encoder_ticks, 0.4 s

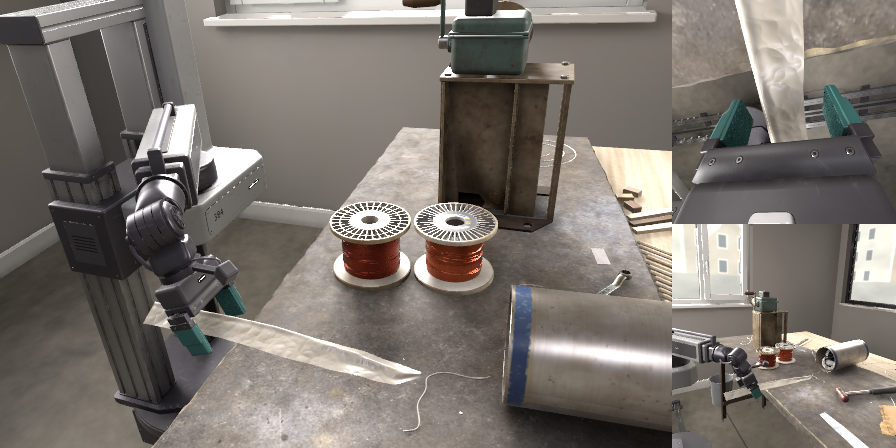R joints 59 9 9 20 -78 -59, 340 -359 -4, 39 -1 -92, -2 -100 0, 88. Torso joints 454. Camera 790 -914 539, -34 81 -48, 93 35 -7
2715,9,9,2272,1163,1373,88,454

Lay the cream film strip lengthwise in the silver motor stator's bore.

2715,9,9,2272,1163,1373,42,454
